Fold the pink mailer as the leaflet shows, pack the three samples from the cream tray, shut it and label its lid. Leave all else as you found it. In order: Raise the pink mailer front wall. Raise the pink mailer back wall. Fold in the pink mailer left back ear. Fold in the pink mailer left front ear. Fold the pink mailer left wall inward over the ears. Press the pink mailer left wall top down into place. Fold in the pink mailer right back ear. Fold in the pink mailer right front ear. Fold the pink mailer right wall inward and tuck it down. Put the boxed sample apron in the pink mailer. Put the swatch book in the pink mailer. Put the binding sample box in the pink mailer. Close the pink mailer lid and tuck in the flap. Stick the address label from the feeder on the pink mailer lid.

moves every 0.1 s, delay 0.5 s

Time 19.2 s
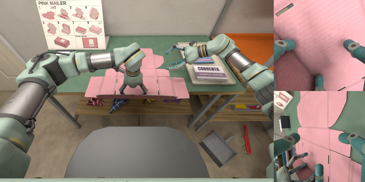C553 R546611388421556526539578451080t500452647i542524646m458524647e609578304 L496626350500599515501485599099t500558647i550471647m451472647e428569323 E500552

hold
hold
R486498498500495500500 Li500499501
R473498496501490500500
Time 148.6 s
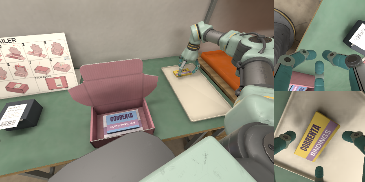C548 R576624406500600500528500404095t500444647i548528647m452528647e594553338 L400586275490598518405485528014t500515646i513492646m487492647e365522207 E472548

Rt500512500i490494500m510494500
hold
Rt500510500i490494500m510494500
Rt500512500i490494500m510494500
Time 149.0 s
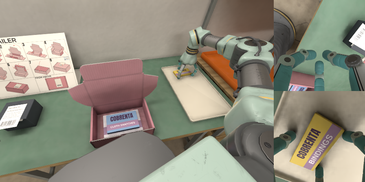C548 R576629406500600500528500404095t500444647i548528647m452528647e593556339 L400586275490598518405485528014t500515646i513492646m487492647e365522207 E472548

Rt500501500i498499500m502499500
Rt500504499i495497499m505497499
Rt500506498i493495498m507494498
hold
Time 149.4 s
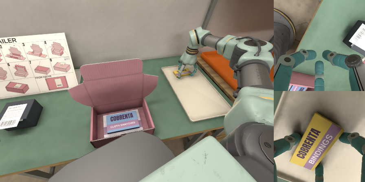C548 R576629406500600500528500404078t500454647i541524647m459524647e593556339 L400586275490598518405485528014t500515646i513492646m487492647e365522208 E472548

Rt500509499i492494499m508494499
Ri494494499m507494499
Ri495494500
Rm504494499
hold
R500499499i497493499m503493499
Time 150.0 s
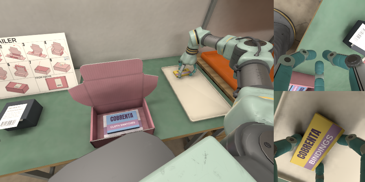C548 R576629406500600500528500404070t500456647i536522646m463522646e593556339 L400586275490598518405485528014t500515646i513492646m487492647e365522207 E472548

R500492499
R500479499
R496465495
R489454487
R479450479
R468450473t500509498i498493499m503494499
R456457473500498500500
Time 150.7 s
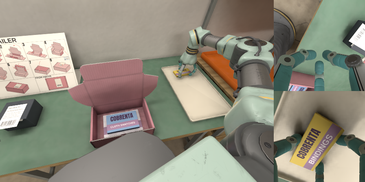C548 R576628406500600500528500404069t500455647i535521646m464521646e593556339 L400586275490598518405485528014t500515646i513492646m487492647e365522207 E472548

R444467480500495500500
R434477488499491500500i498494499m502493499
R428485495499488500500
R438490498500489500500
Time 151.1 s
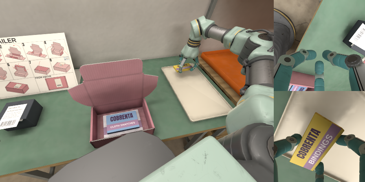C548 R572614402500600500528500404069t500455647i535521646m464521646e597550337 L400586275490598518405485528014t500515646i513492646m487492647e365522207 E472548

R460494498
hold
R496498498
hold
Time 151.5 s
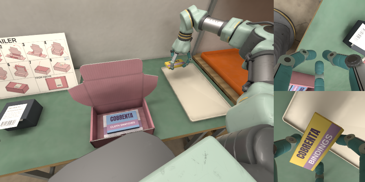C548 R553604396500600500534500406069t500455647i536521646m464521646e595545337 L400586275490598518405485528014t500515646i513492646m487492647e365522208 E472548

hold
hold
hold
hold
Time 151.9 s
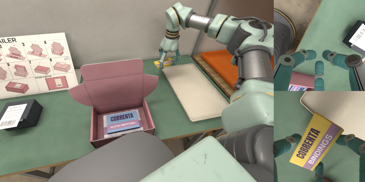C548 R541602396500600500541500409069t500455647i536521646m464521646e587544342 L400586275490598518405485528014t500515646i513492646m487492647e365522207 E472548

R501499499
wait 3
B499500499
B494501490
B485502473
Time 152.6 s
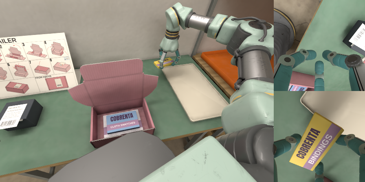C548 R541603396500600500542500409069t500455647i536521646m464521646e587544342 L400586275490598518405485528014t500515646i513492646m487492647e365522207 E472548

B476504456
B469505444
B466505439
B467505441
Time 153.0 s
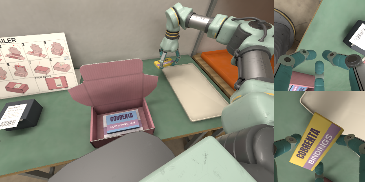C548 R541603396500600500542500409069t500455647i536521646m464521646e587544342 L400586275490598518405485528014t500515646i513492646m487492647e365522207 E472548

B473505450
B482503466
B492501484
R498500501
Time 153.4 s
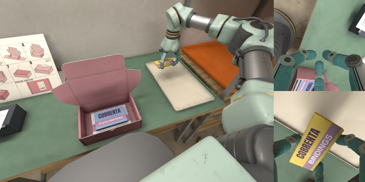C548 R541603395500600500541500409069t500455647i536521646m464521646e584544345 L400586274490598518405485528014t500515646i513492646m487492647e365522205 E472548

hold
hold
hold
hold
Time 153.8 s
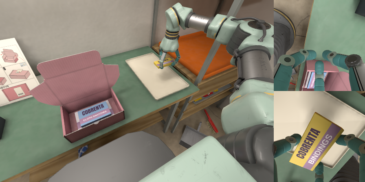C548 R540602397500600501542501409069t500455647i536521646m464521646e585544344 L400586276490598518405485528014t500515646i513492646m487492647e364522209 E472548

hold
hold
hold
R488499478 L500499499
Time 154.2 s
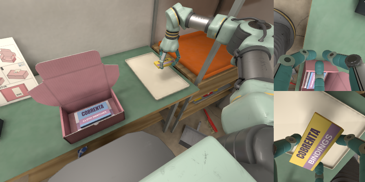C548 R541603396500600500541500409069t500455647i536521646m464521646e587544341 L400586275490598518405485528014t500515646i513492646m487492647e365522207 E472548

R477500456500499500500
R467500438
R464501432
R463501431500499500500
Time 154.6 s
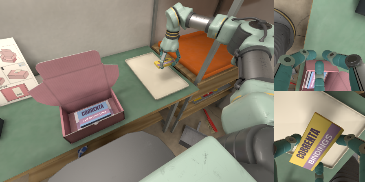C548 R541603396500600500541500409069t500455647i536521646m464521646e587544342 L400586275490598518405485528014t500515646i513492646m487492647e365522207 E472548

R463502432
R462501433
R460501434499499500500
R454501439499498500500
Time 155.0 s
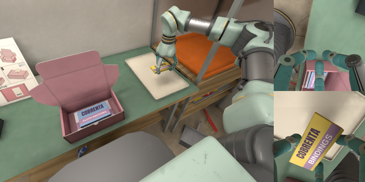C548 R534603382500600501542501409069t500455647i536521646m464521646e590544340 L400586275490598518405485528014t500515646i513492646m487492647e365522207 E472548

R447500446
R440500454
R435499461499499501500
R433499464
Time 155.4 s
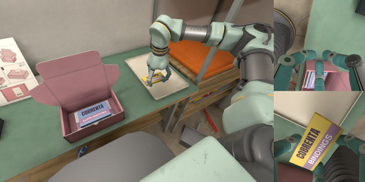C548 R521604360500600501543501410069t500455647i536521646m464521646e590546341 L400586275490598518405485528014t500515646i513492646m487492647e365522207 E472548

R432499466500499501500
R432499466500499500500
R431499467500498500500
R430500471
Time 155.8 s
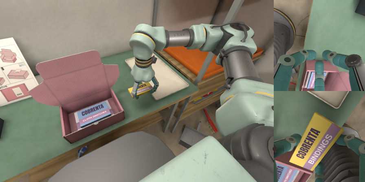C548 R504604343501600501544500410069t500455647i536521646m464521646e576546347 L400586275490598518405485528014t500515646i513492646m487492647e365522208 E472548

R429501477
R434505484500499501500
R444509490
R464508495
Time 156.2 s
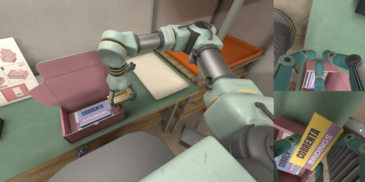C548 R481605332501600500546500411069t500455647i536521646m464521646e551547351 L400586275490598518405485528014t500515646i513492646m487492647e365522207 E472548

R482504498
hold
hold
hold
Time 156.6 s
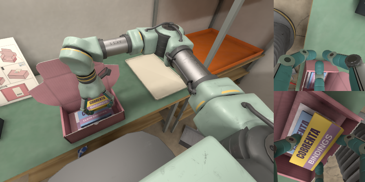C548 R458606325501600500547499412069t500455647i536521646m464521646e526548349 L400586275490598518405485528014t500515646i513492646m487492647e366522207 E472548

hold
hold
hold
R502498500
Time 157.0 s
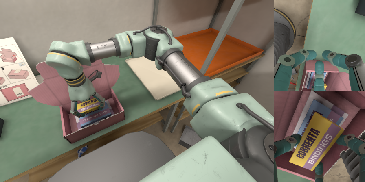C548 R451608324501600500547500412069t500455647i536521646m464521646e517549347 L400586275490598518405485528014t500515646i513492646m487492647e366522208 E472548

R503498500
hold
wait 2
R501512500
R501524500
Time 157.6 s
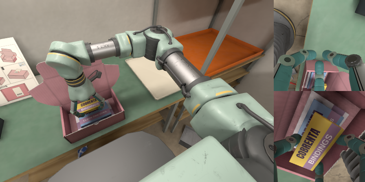C548 R451608324500600500547500412069t500455647i536521646m464521646e517549347 L400586275490598518405485528014t500515646i513492646m487492647e366522207 E472548

R502532499
R502530499
R502524499
R501516499t500507499i499496500m502496500
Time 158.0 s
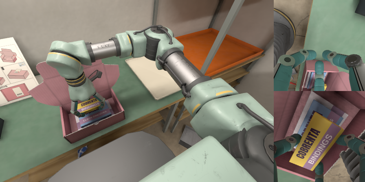C548 R451608324500600500547500412069t500455647i536521646m464521646e518549347 L400586275490598518405485528014t500515646i513492646m487492647e366522207 E472548

R501509500t500502500i500498500m501499500
Rt500499500i501500500m499500500
Rt500498500i502501500m498501500
Rt500497500i503502500m496501500
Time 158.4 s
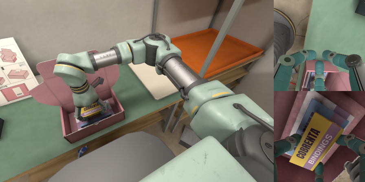C548 R452617324500600500547500412069t500455647i536521646m464521646e518555347 L400586275490598518405485528014t500515646i513492646m487492647e366522207 E472548

Rt500497500i503502500m496501500
Rm497501500
Rt500501500i503502500m497502500
hold
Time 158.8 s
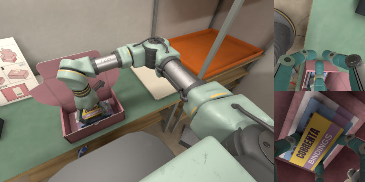C548 R451621324500600500547500412071t500453647i536521646m464521646e518558347 L400586275490598518405485528014t500515646i513492646m487492647e366522207 E472548

hold
E508500
E532498
R501499499 E565496
E593494
E604494
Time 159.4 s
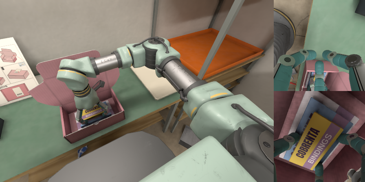C548 R452621324500600500547500412079t500451647i540524646m459523646e518558347 L400586275490598518405485528014t500515646i513492646m487492647e366522207 E472548

E594494
E564496
hold
hold
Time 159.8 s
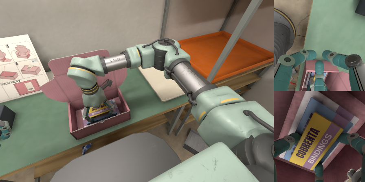C548 R462621329500600500537500407080t500451647i541524646m459524646e530558344 L406586286492598519409485538014t500515646i513492646m487492647e364522222 E478548

hold
hold
hold
hold
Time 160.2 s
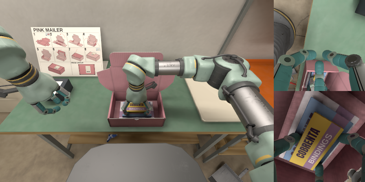C547 R503622336500600500498500400080t500451647i541524646m459524646e572559323 L435587318500598521431485571014t500515646i513492646m487492647e371523276 E501546

R501483499
R502468499
R505454499500498501500
R510450497500496503500t500499500i502501501m499501501
R523451496499491507500
R537454494498487510500i502501500m498501500
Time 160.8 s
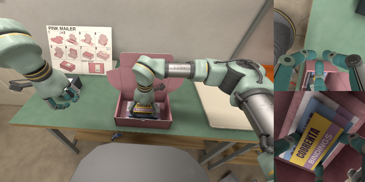C546 R508622336500600500493500400080t500451647i541524646m459524646e576559320 L439587321501598521434485574014t500515646i513492646m487492647e374523282 E504546

R548456493498483513500t500499500
R554458491498481514500t500498500 L505496500500501499500
R556462491498479515500i501500500 L521482505498503496500
R557467491497479515500m499501500 L540466511496507492500
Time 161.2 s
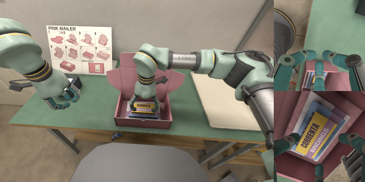C546 R509610335499600500495500400080t500451647i541524647m458524646e578551320 L439587321501598521434485574014t500515646i513492646m487492647e374523282 E504546

R558471491497478515500 L555454516494510489500
R559472492497478516500t500499500i502501500m498501500 L563450517493511487500
R559472491498478516500 L564448517493511487500
R555473491498479515500t500499500 L564448517493511486500e541478529
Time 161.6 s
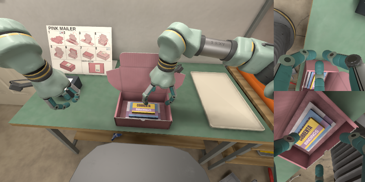C546 R522595334487599497512498401084t500450647i543525647m457525646e596545313 L439586321501598521434485574014t500515646i513492646m487492647e373523282 E504546

R539480493499485511500 L564448518494511486500e544480528
L563449519494511486500
L558456524495510488500
R501498499 L552466531496508490500
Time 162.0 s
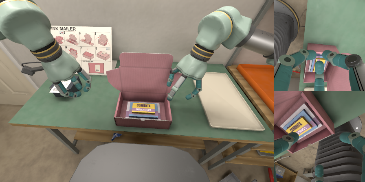C546 R540585331472595488536499407086t500449647i544525647m456526646e615543300 L454574326513598514440496580014t500515646i513492646m487492647e381517290 E504546

L543479539497505494500
L535490544
L529497547
L525501546
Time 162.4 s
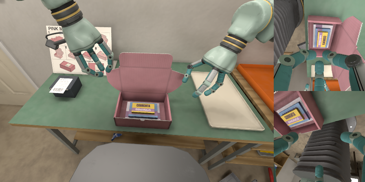C546 R554578329461590481553504415088t500448647i545526647m455526646e624542291 L475557332529596504451511587014t500515646i513492646m487492647e395509299 E504546

L518508540
L511514532
L504513519
L501507509
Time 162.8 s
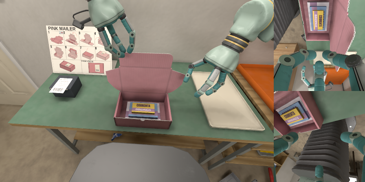C546 R555578329461590480553504415088t500448647i545526647m455526646e624542290 L491548344537593497459519589014t500515646i513492646m487492647e411507308 E504546

L499502502
hold
hold
hold
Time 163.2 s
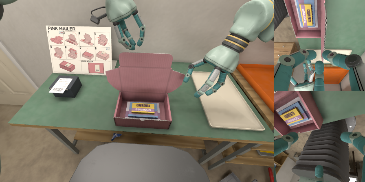C546 R555578329461590480553504415088t500448647i545526647m455526646e624542290 L498551358537593497459519589014t500515646i513492646m487492647e423509314 E504546

hold
hold
R498499499
R497499499
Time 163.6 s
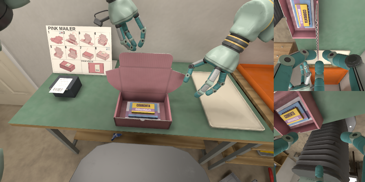C546 R555578329461590480553504415088t500448647i545526647m455526646e624542290 L499553360537593497459519589014t500515646i513492646m487492647e425511316 E504546

hold
hold
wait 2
L498505498
L498511498
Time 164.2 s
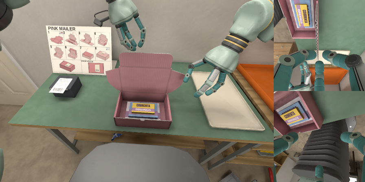C546 R554578329461590480553504415088t500448647i545526647m455526646e624542290 L499553360537593498459519589014t500515646i513492646m487492647e425511315 E504546

L497515496501500499500
L498515493502500499500
L497511486504500499500
L497506479506500500500
L497505474507500500500
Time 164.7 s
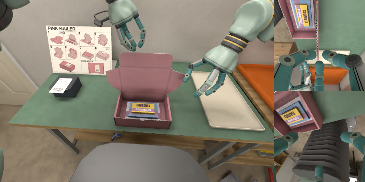C546 R554578329461590480553504415088t500448647i545526647m455526646e624542290 L499554360537593498459519589014t500515646i513492646m487492647e424511316 E504546

L498507473508500500500
L498509474508500499500
L497512475509500500500
L497516477511500500500
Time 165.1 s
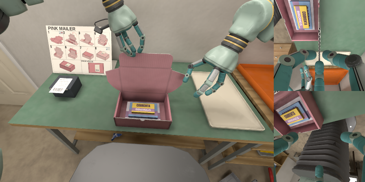C546 R554578329461590480553504415088t500448647i545526647m455526646e624542290 L498558358538593500459516590014t500515646i513492646m487492646e421513316 E504546

L497520479512500500500t500502500i502499500m499498501
L497525481513500500500
L496530484513500501500t500503500i503499500m499497502
L496533487512500501500m500496503e492505498
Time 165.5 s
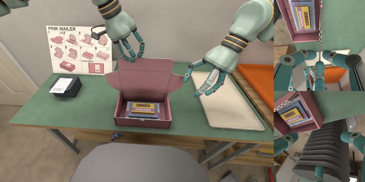C546 R554578329461590480553505415088t500448647i545526647m455526646e624542291 L498559350539592509459508591015t500515646i513492646m486493646e414513313 E504546

L497532490511500501500t500502500i502499500m500496502
R500499499 L498527492510500501500t500502500m499497502
L498526495509500500500t500502500i502498500m497497501
L498525499507500500500t500503501
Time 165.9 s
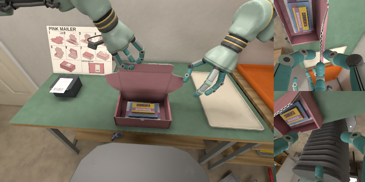C546 R554578329461590480553505415088t500448647i545526647m455526646e624542292 L497562344541588523459495591018t500517646i514492646m484493645e407513310 E504546

L498525503505500500500t500505501i502498500m498500499
L498524507504500500500t500506501m499501499
L498522508503499500500t500507502
L498516506t500506502
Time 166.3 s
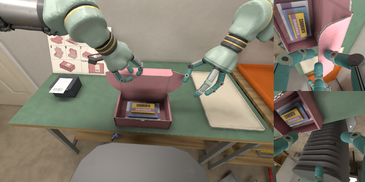C546 R554578329461590480553504415088t500448647i545526647m455526646e624542291 L496572341540585534459483590022t500518646i517491646m483489647e404515308 E504546

hold
hold
L498502500500500500500
Lt500503502
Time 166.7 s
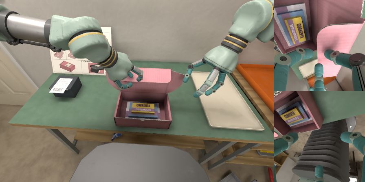C546 R554578329461590480553504415088t500448647i545526647m455526646e624542291 L496580342541582540460477589027t500520645i518489646m481488647e403519310 E504546

hold
R497496503 L497496500499503501500t500506501i503499500m497499500
R495493510 L495488498498508502500
R492489516 L492479497497513502500t500508500i505498500m495498500
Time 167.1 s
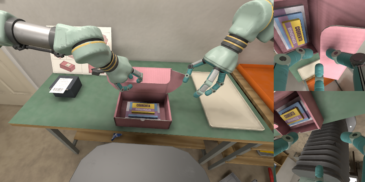C546 R554578329461590480553504415088t500448647i545526647m455526646e624542291 L496582343540582541459476588029t500523646i519489646m481489647e403521312 E504546

R490487520 L491474496497517502500t500507500e487490487
R489486521 L491472496497518502500t500509500i505497500m495497500
R489486521500500500500 L491471496497519502500t500507500
R490486521 L491472496497518502500t500508500i505497500m495497500
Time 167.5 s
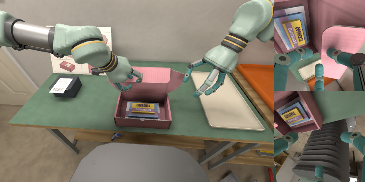C546 R554578330461590480553504415088t500448647i545526647m455526646e623542291 L495582343541582540461476589032t500525647i520488646m480488647e403521311 E504546

R490486521 L492473497497519502500t500503500
R490486521 L492477501497519502500i505497500m495497500
R490487521 L491482507497519502500t500498500
R490488521500501501500 L491489513497518502500t500501500i505497500m495497500
